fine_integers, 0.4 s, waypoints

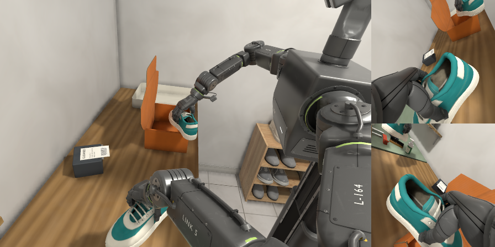R 435 -241 208, 0 0 -100, 80 60 0, 59, tips 13 3 104, 18 74 105, 3 76 105, -11 79 102, -24 77 91. L 438 239 209, 0 0 -100, -79 61 0, 57, tips 13 -2 105, 18 -71 105, 3 -73 105, -10 -74 102, -23 -68 92. Base. Camera 325 591 704, 10 -85 -52, -98 -19 11
43523,-24085,20767,14036,28068,26,5945,1323,299,10433,1777,7369,10513,320,7639,10522,-1059,7872,10227,-2381,7665,9096,43753,23933,20926,-13881,28164,-52,5724,1342,-193,10468,1773,-7053,10519,303,-7300,10521,-1021,-7370,10208,-2299,-6845,9197,0,0,0

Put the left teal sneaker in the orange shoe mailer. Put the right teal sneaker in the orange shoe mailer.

43478,-23913,20916,14016,28056,-7,4433,1171,3343,9946,1760,6006,10467,341,6884,10479,-1039,7565,10240,-2205,7606,9140,43706,24105,20943,-13868,28159,-43,4281,1399,-2959,10247,1742,-5494,10322,322,-6422,10413,-1009,-7079,10202,-2308,-6807,9212,-585,-2496,84
